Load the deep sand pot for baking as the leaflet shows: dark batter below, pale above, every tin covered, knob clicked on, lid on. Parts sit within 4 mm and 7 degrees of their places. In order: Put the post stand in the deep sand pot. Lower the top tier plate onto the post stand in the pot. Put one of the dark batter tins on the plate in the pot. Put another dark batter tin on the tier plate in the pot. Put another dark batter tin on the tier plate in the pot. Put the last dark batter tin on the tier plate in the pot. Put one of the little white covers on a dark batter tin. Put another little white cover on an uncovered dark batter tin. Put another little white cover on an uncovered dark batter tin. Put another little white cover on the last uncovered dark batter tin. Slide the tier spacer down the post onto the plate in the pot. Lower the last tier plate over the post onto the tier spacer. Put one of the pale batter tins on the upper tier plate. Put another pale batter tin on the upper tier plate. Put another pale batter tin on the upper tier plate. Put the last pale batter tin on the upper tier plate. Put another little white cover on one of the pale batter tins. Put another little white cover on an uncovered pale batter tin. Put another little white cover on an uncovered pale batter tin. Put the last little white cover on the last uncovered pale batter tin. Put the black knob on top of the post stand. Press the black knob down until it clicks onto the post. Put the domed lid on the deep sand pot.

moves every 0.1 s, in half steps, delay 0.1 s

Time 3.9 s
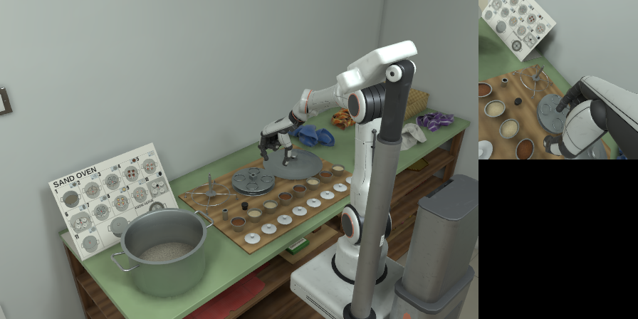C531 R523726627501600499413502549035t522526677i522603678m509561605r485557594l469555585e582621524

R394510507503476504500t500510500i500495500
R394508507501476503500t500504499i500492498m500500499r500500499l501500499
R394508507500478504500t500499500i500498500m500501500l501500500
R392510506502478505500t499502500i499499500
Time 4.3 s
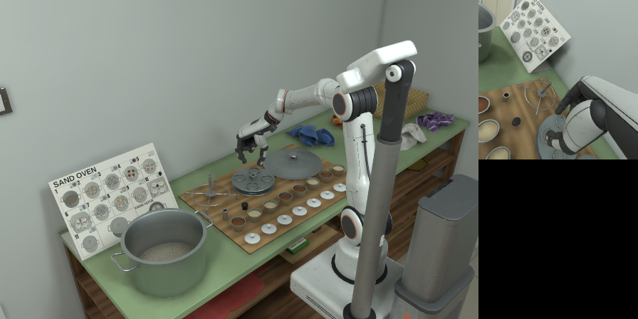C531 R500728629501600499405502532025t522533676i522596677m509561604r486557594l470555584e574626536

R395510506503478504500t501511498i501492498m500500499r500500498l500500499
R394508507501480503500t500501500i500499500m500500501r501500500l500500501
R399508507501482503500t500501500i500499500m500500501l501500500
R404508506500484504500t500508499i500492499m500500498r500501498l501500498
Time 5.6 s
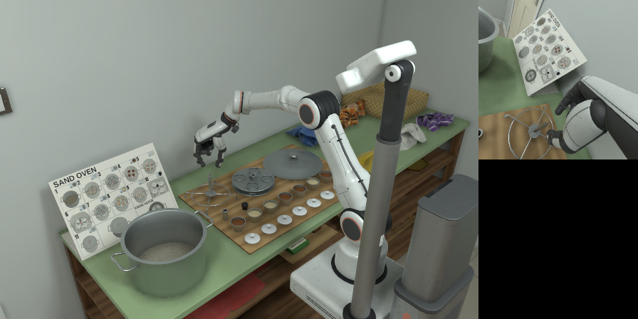C531 R464732632500600500401500511022t521536677i522597678m509562605r486557594l470555585e556639552

R504496497
hold
hold
hold
R498524499
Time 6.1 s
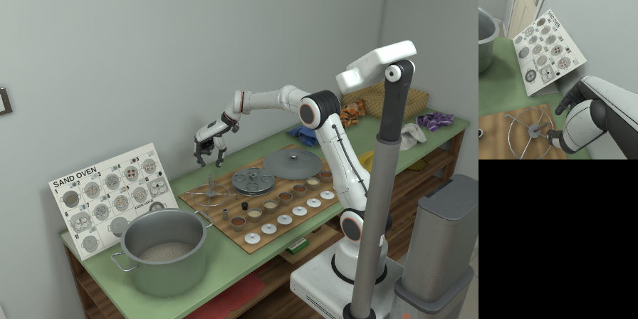C531 R465731631500600500401500511022t521536677i522597678m509562605r486557594l470555585e556639551

R495552497499500502500
R496574495
R499574497
R502560496
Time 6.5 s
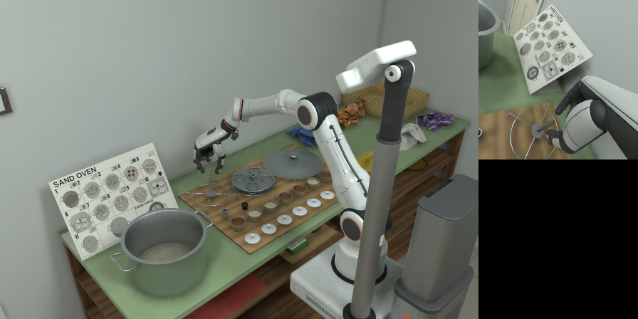C531 R463745631500600500401500511022t521536677i522597678m509562605r486557594l470555585e553642555

R502540496500500500500
R501516498
hold
hold
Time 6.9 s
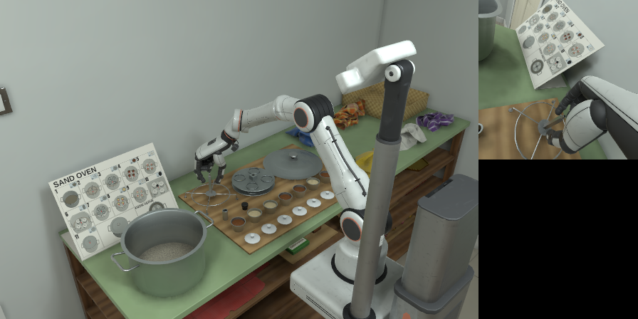C531 R463751631500600499401500511022t521536677i522597678m509562605r486557594l470555585e552644556

Rt500503500i500498500
Rt500505500i500495500
Rt500505500
Rt500505500i500495500
Rt500504500i500495500
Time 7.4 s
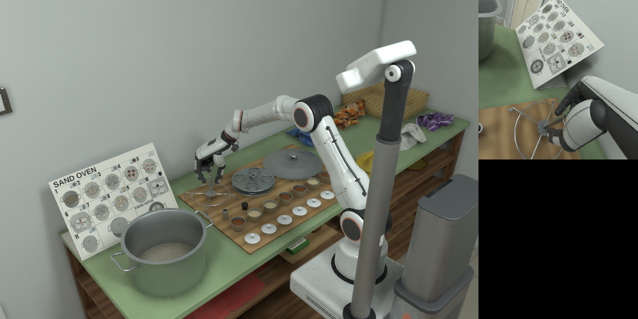C531 R463751631500600499401500511015t522541677i522593678m509562605r486557594l470555585e552644556

Rt500504500i500495500
Rt500504500i500495500
Rt499504500i500495500
Rt499504500i500495500
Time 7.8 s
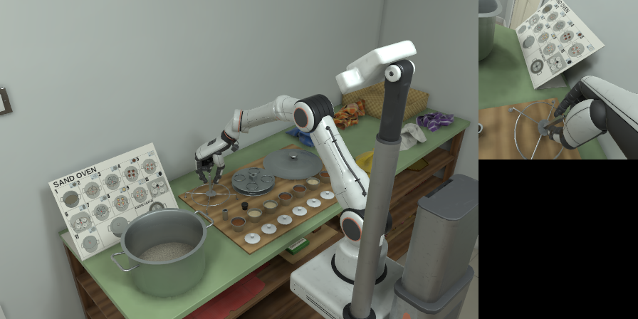C531 R463751631500600499401500511006t522547677i522586678m509562605r486557594l470555585e552644556

Rt500505500i501494500
Rt500505500i501494500
Rt500505500i500499500
Rt500505500
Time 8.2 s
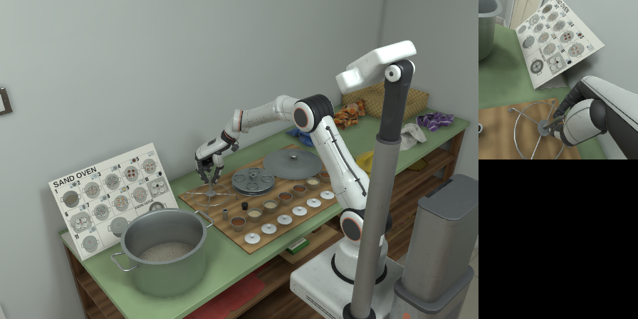C531 R463751631500600499401500511000t521552677i523581679m509562605r486557594l470555585e552644556

Rt500502499i500495499
Rt500504498i501491498m500500498r500500498l500500498
Rt501508497i502487496m500499495r500500496l501500496
Rt501510497r500500496
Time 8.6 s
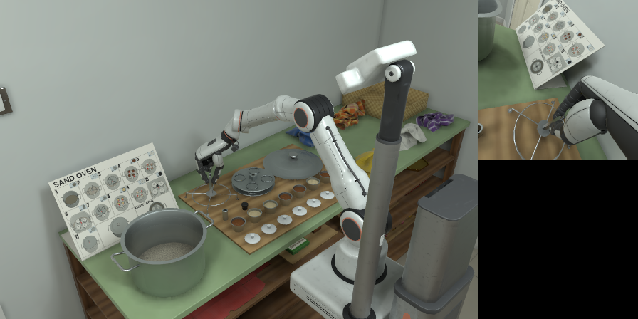C531 R463751631500600499401500511000t521552677i523579678m509562603r486557592l470555583e552644556

Rt501511497m500500495r500500496l501501496
Rm500500495r500500496l501501496
Rr500501496
Rm500500496r500501496l500501497
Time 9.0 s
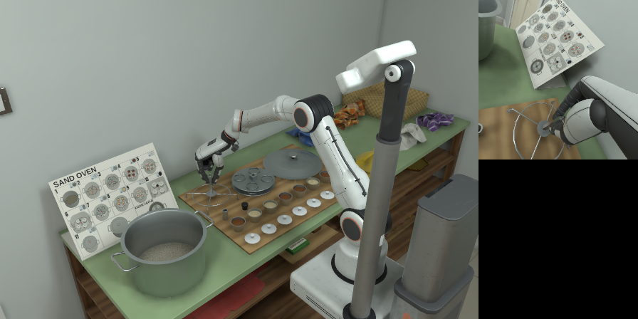C531 R463751631500600499401500511000t521552677i523579678m509561597r486557586l470557578e552644556

R503494499m500500496r500501496l500501497
R503474499
R501446498m500500496r500501496l500501497
R500416496
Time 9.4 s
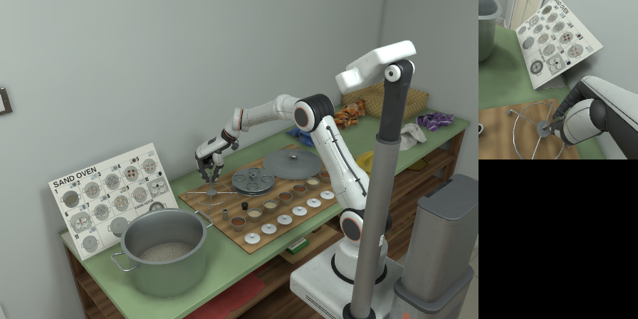C531 R463746631500600499401500511000t521552677i523579678m509562593r486558582l470558575e553642555

R498398487m500501497r499502498l500501498
R493394474500504500500
R488402458500508500500m500502498r499502499l500501499
R484410444500514500500
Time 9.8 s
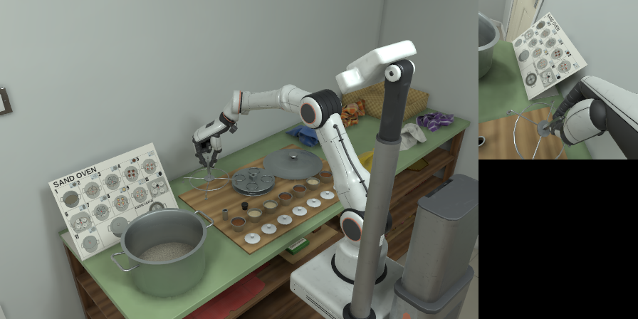C531 R462725626499600500401499514000t521552677i523579678m509563590r486560580l469559573e557635546

R483414434498518499500
R479426423498520499500
R476438417500520500500
R477454415501520498500
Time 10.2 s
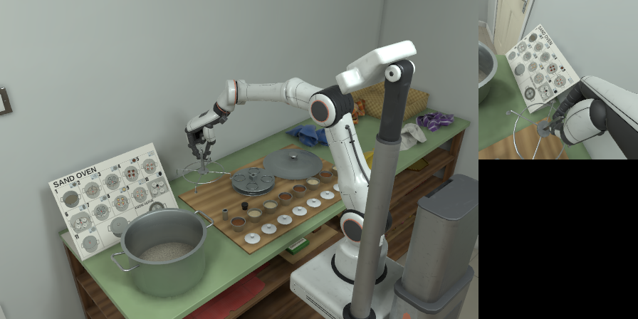C531 R457709610499600500404499529000t521552677i523579678m509564589r485560580l469560572e562627532

R477464415500520500500
R478474418500518500500
R478482423500518500500
R479488425498518499500
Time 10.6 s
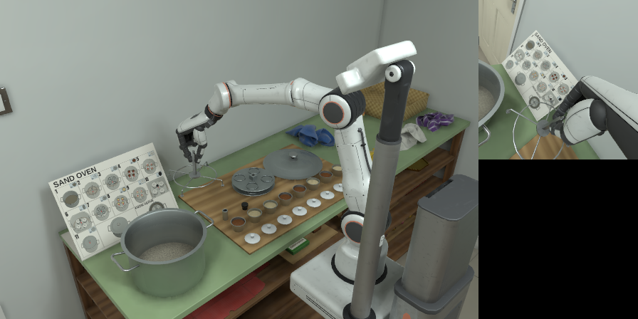C531 R451704592499600500409499543000t521552677i523579678m509564589r485560580l469560572e567623522

R480490426498516499500
R482492427500516500500
R482496427500518500500
R481496424500518500500
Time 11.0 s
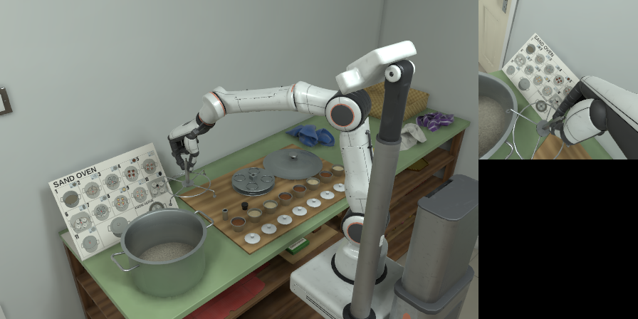C531 R447703577500600500416500554000t521552677i523579678m509564589r485560580l469560572e569622516

R479496423500518500500
R476496417500518500500
R475498410498520499500
R474498405498520499500
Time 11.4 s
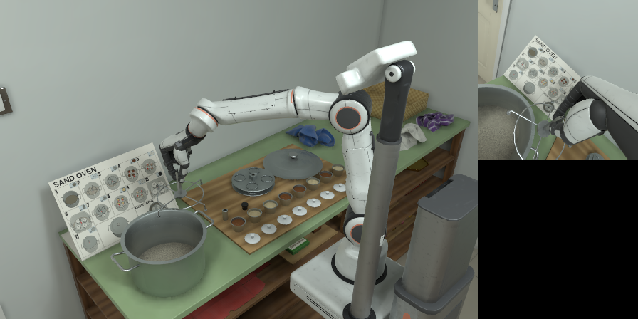C531 R440703556500600500426500567000t521552677i523579678m509564589r485560580l469560572e568622512

R472496399500520500500
R472496399500518500500
R474500405498516499500
R479512428498512499500
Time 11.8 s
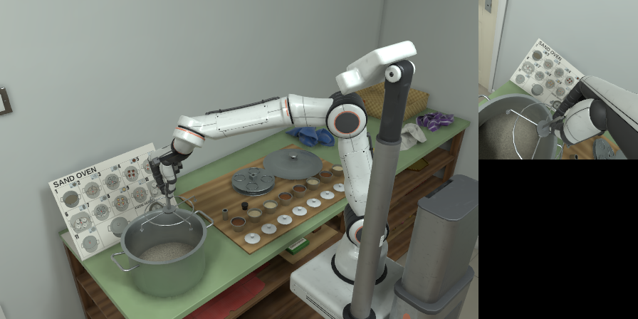C531 R435703537500600501435499576000t521552677i523579678m509564589r485560580l469560572e563623508

R487522452
R496518478498502499500
hold
hold
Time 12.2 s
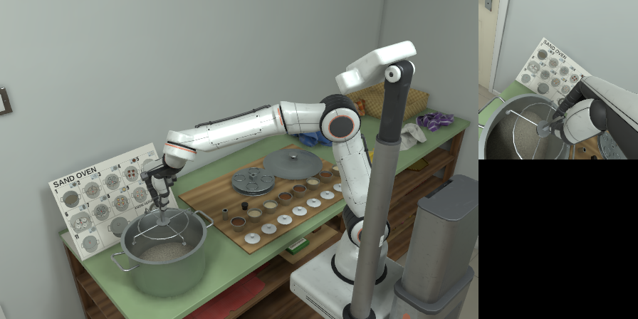C531 R432707531500600501438500578000t521552677i523579678m509564589r485560580l469560572e560624507

hold
R502522496
R502550492501500503500
R502574492
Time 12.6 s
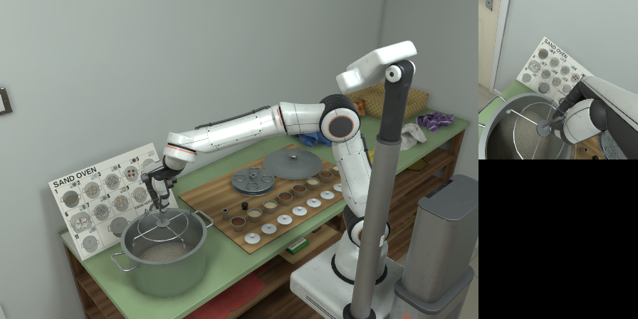C531 R432712530500600501437499578000t521553677i523579678m509564589r485560580l469560572e559624507

R502580496
R503586499
R503586499
R503584499
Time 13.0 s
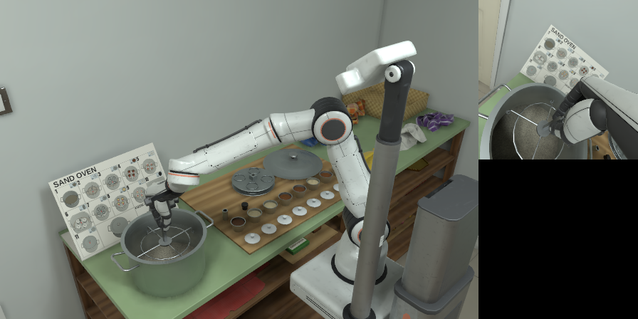C531 R432731530500600501437499578000t521552677i523579678m509564589r485560580l469560572e553626506

R503580499
R503570499
R503548499
R503522499
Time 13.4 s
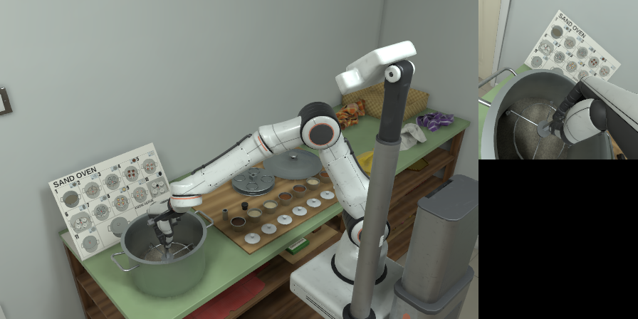C531 R432747529500600501437499578000t521552677i523579678m509564589r485560580l469560572e547629506

R503504499
hold
hold
R504498500
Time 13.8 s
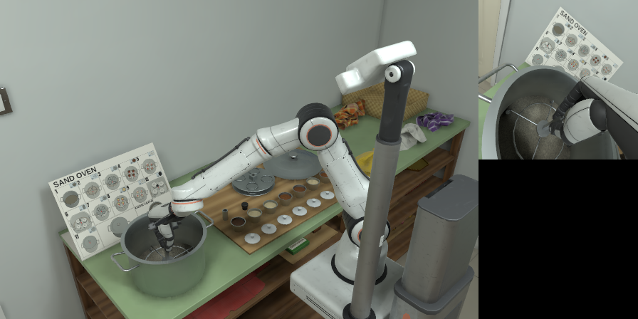C531 R432748529499600501438499578000t521552677i523579678m509564589r485560580l469560572e546629506

R504500500501500503500
hold
hold
R504498502t501508498i501493498
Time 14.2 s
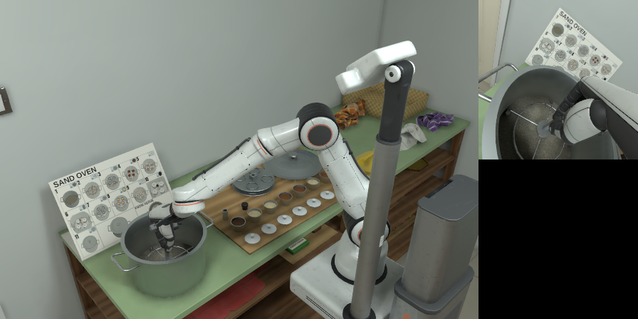C531 R432748529498600501438498578000t521553677i523579678m509564589r485560580l469560572e547629506

Rt500503499i500498499
Rt500499500i500501500
R503496499t500498500i500501500
Rt500498500i500501500
Rt500498500i500502500
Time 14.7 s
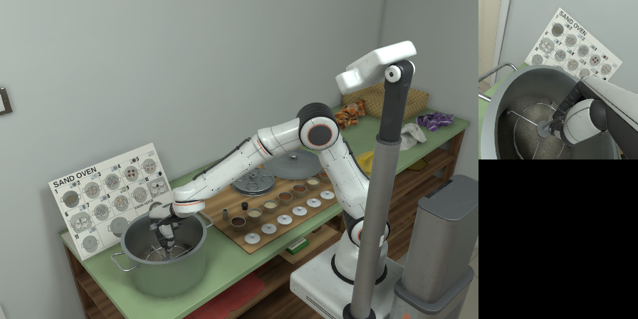C531 R432748530498600501438498578001t521550677i523581679m509564589r485560580l469560572e547629506

Rt500495500i499506500m500499502r500499502l500499502
Rt501494500i499509499m500500503r501496504
Ri499507500m500498509r500498508l501497507
Ri499503500m500499506r500499506l502496506
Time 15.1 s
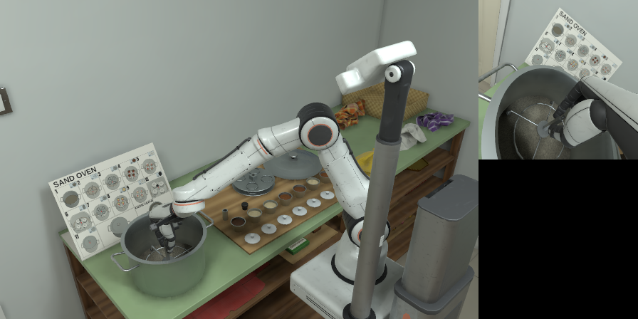C531 R433748529498600501438498578010t522545677i522589678m509563593r486557584l469558576e547629506

Rt500499500m499499509r500500504l501498507
Rm499500507r500500503l501500505
Rm499500507r500500503
Rr500500503l501500502
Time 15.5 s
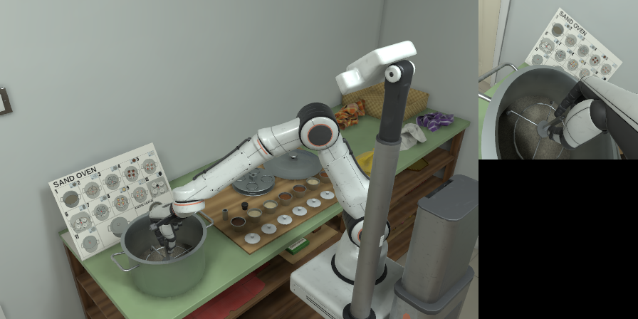C531 R433748529498600501438498578010t522544677i522590678m509562603r486557590l470556583e547629506

Rm500500502r500500503
R502494501i501500500r500500503l500500501
R502478501m499500501
R503456499
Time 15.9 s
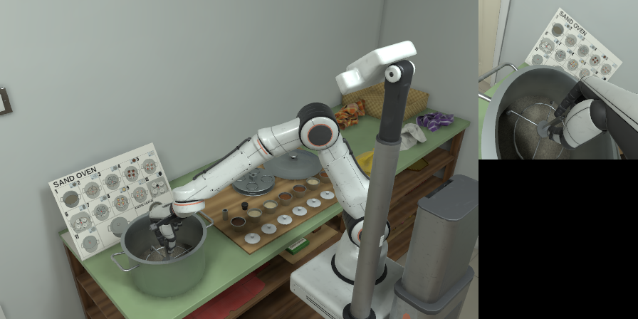C531 R433747530498600501438498578010t522544677i522589678m509562605r486557593l470556584e548629506

R503434499
R502420501
R502424501
R503442499
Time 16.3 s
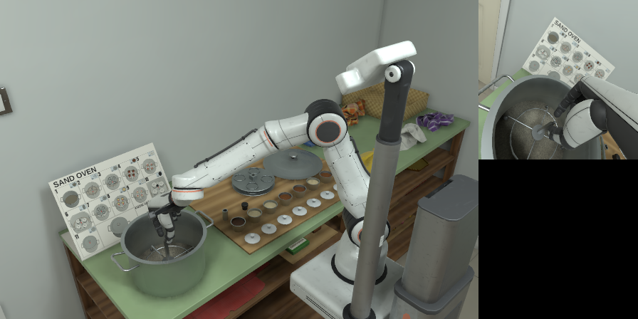C531 R432733529497600501438497578010t522544677i523589678m508562606r486557594l470556585e554626506

R502464501
hold
Rm499500500
Ri501500500
